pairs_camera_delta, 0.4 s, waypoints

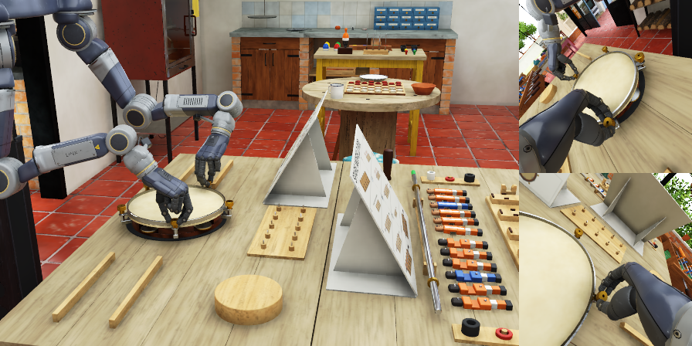R -214 113 1451, 1 94 33, 100 3 -10, 13, tips 15 32 124, 24 60 125, 6 61 125, -10 43 56, -22 42 51. L -154 21 1717, 2 95 33, 48 -29 82, 13, tips 16 -33 125, 24 -61 125, 6 -61 125, -10 -42 56, -22 -41 51. Base. Camera 654, -1 -94 -33

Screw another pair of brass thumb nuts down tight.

R: position x=+0 y=+1 z=+0 rotation rx=+0.3 ry=+43.5 rz=+15.2 grip=-13 thumb thumb_x=+3 thumb_y=+20 thumb_z=-7 index index_x=-2 index_y=-10 index_z=-4 middle middle_x=-1 middle_y=-10 middle_z=-4 ring ring_x=+0 ring_y=+0 ring_z=+0 little little_x=+0 little_y=+0 little_z=+0 | L: position x=-1 y=+0 z=+0 rotation rx=+0.7 ry=+44.1 rz=+15.5 grip=-13 thumb thumb_x=+1 thumb_y=-22 thumb_z=-8 index index_x=-2 index_y=+10 index_z=-4 middle middle_x=+0 middle_y=+8 middle_z=-4 ring ring_x=+0 ring_y=-2 ring_z=-1 little little_x=+0 little_y=+0 little_z=+0 | base forward=+0 left=+0 turn_left=+0.0
